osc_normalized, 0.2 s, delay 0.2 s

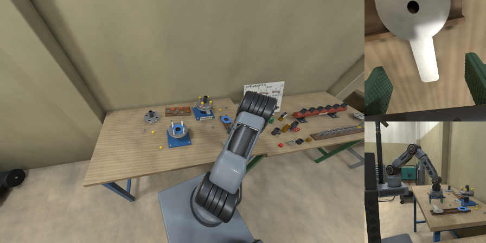R 348 -371 894, 0 1 -100, -98 20 1, 92. Base. Head -21 48. Camera 14 138 1610, 63 -24 -74, -36 -93 0

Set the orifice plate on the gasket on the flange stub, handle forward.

[-0.001, -0.002, -0.041, 0.000, 0.000, 0.000, -0.10, 0.000, 0.000, 0.000, 0.000, 0.000]
